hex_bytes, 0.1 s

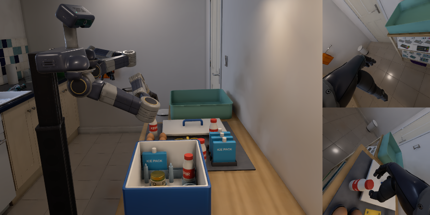R -73 456 1573, 29 96 -5, 17 0 98, 45, tips 15 17 124, 24 77 125, 6 77 125, -10 40 66, -21 39 59. L -404 340 2038, 0 100 0, -59 0 -81, 96, tips 15 12 123, 21 -106 124, 4 -106 125, -13 -107 122, -28 -104 102. Base. Camera 612, -1 27 96, 100 4 0

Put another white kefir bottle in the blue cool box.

8007FF80480080080088F800800800800800800800800800800800800800800800800800800800800800000800800800800800800800800800800800800800800800800800800
